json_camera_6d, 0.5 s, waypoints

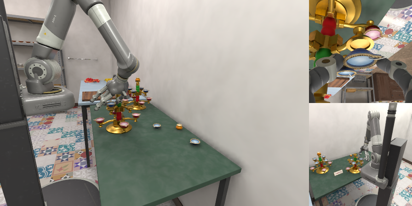R -251 -5 867, -46 66 59, -73 10 -67, 51, tips 0 -38 176, 30 95 176, 0 36 178, -30 98 175. Base. Camera 455, 5 -96 -28
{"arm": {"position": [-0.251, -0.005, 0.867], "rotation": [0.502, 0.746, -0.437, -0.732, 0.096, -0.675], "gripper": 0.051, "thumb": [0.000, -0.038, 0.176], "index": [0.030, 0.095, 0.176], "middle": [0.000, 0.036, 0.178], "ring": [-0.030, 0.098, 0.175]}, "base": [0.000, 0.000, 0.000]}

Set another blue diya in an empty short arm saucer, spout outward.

{"arm": {"position": [-0.251, 0.011, 0.872], "rotation": [0.494, 0.749, -0.441, -0.738, 0.092, -0.669], "gripper": 0.036, "thumb": [0.000, -0.032, 0.175], "index": [0.030, 0.095, 0.176], "middle": [0.000, 0.025, 0.176], "ring": [-0.030, 0.098, 0.175]}, "base": [0.000, 0.000, 0.000]}
